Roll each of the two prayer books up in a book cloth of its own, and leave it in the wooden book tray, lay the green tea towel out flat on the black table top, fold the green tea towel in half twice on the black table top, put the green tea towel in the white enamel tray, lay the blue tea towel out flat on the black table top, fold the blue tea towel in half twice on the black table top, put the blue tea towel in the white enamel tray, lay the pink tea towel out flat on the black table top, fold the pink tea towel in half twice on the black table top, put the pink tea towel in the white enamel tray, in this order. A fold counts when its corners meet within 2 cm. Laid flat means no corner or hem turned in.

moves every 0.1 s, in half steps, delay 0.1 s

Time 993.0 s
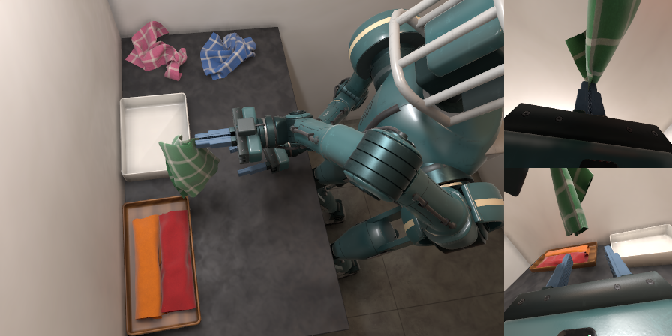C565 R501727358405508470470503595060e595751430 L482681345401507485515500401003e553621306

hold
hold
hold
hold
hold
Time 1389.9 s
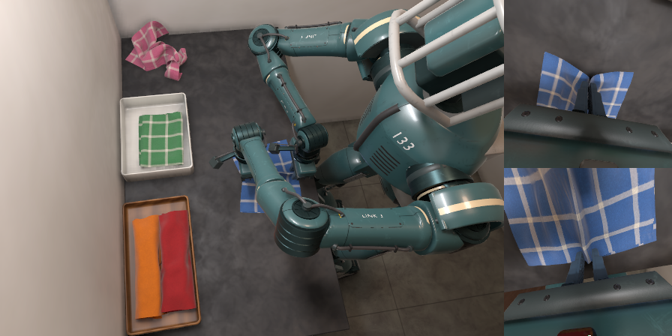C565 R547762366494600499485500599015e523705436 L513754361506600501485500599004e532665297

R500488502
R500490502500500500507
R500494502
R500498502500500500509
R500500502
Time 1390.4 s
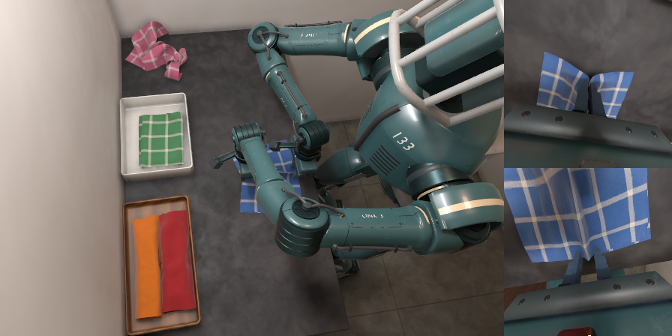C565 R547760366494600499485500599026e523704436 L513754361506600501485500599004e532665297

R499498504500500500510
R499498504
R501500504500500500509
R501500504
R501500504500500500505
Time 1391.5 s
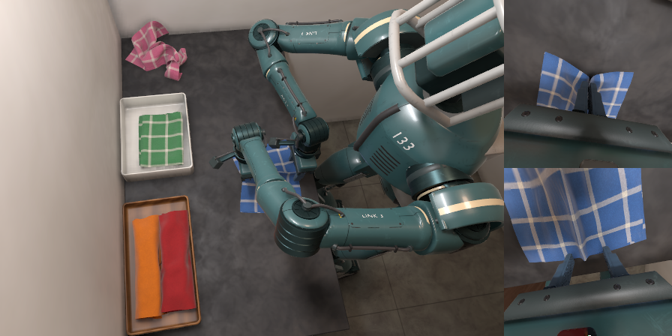C565 R546760368494600499485500599054e523704438 L513755361506600501485500599004e532665297

R499500492
R501502492500500500494
R501502492
R499502494
R500504498
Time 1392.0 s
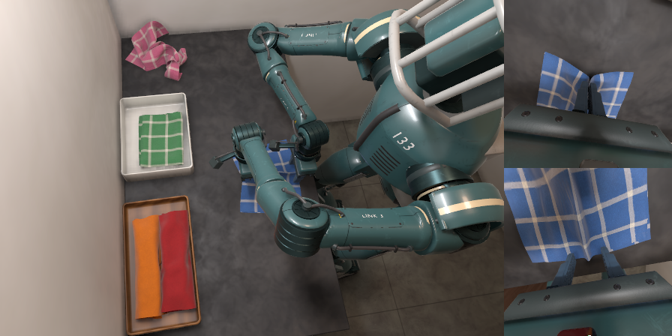C565 R546760366494600499485500599048e523704436 L513755361506600501485500599004e532665297

R500508500
R500510500
R500510500
R500508500
R500506500
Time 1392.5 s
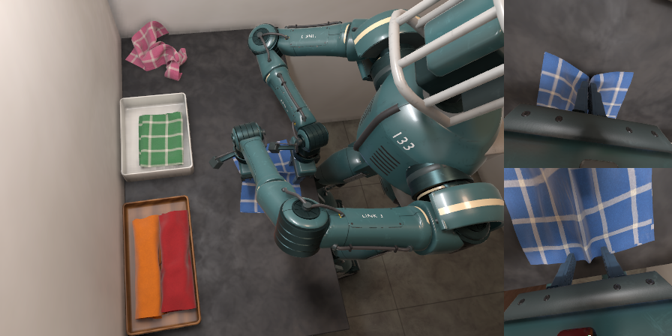C565 R546762366494600499485500599048e523705436 L513755361506600501485500599004e532665297

hold
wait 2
R500502500
R500504500
R500506500
R500506500
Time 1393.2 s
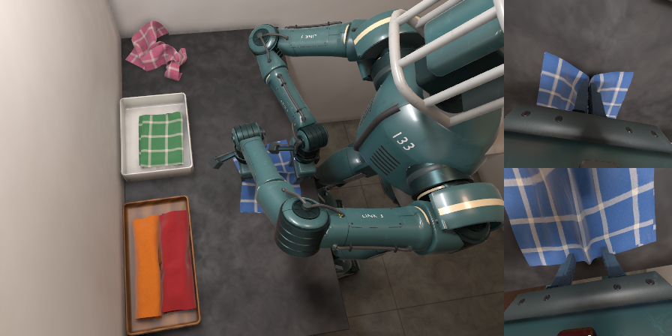C565 R546763366494600499485500599048e523706436 L513755361506600501485500599004e532665297

R500506500
R500506500
R500506500
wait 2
R500506500500500500495
hold
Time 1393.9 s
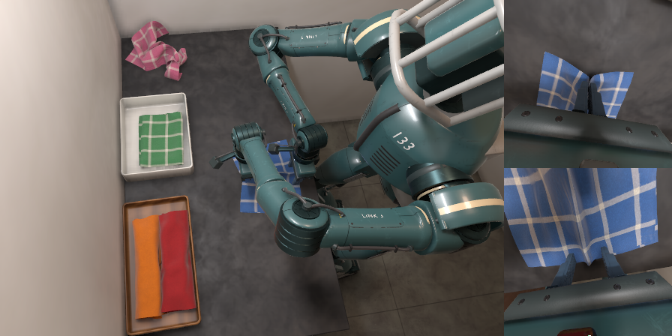C565 R546764366493600499485500599047e524706436 L513755361506600501485500599004e532665297

hold
hold
R500506500500500500494
hold
hold
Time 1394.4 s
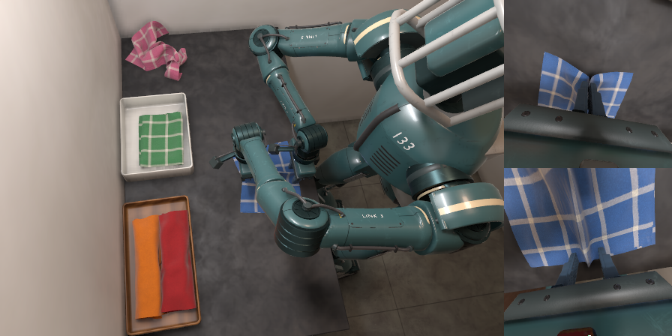C565 R546764365493600499485500599037e524706436 L513755361506600501485500599004e532665297

hold
R500506502502500500495
hold
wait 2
R500506500500500500494
hold
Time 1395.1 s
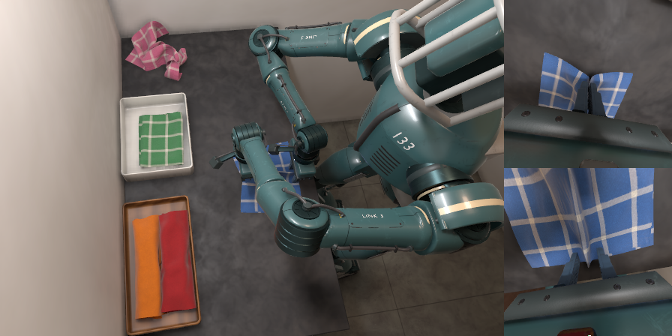C565 R546764365493600499485500599029e524706436 L513754361506600501485500599004e532665297

hold
hold
R500506502500500500496
hold
hold
hold
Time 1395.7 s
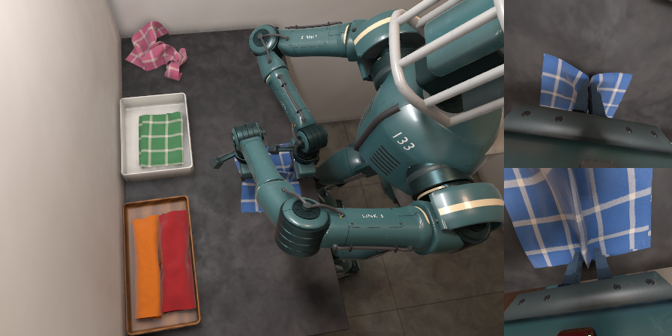C565 R546764365493600499485500599024e524706436 L513754361506600501485500599004e532665297

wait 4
R500506502502500500495
hold
R500506502500500500495
hold
R500506500502500500495
hold
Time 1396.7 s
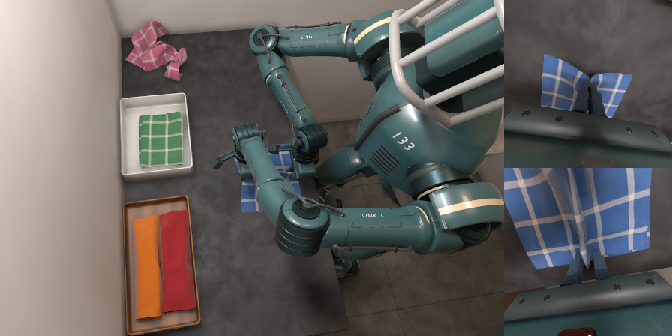C565 R546764365493600499485500599015e524706436 L513754361506600501485500599004e532665297

hold
hold
R500506502500500500496
hold
hold
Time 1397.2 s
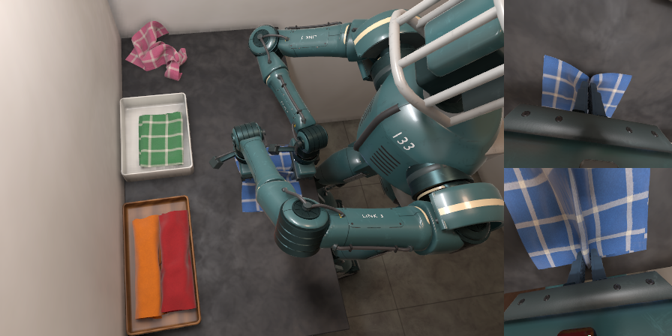C565 R546764365493600499485500599012e524706436 L513754361506600501485500599004e532665297

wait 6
R500504500500500500497
R500504500500500500497
hold
hold
R500504502500500498495
R500504502500500498495
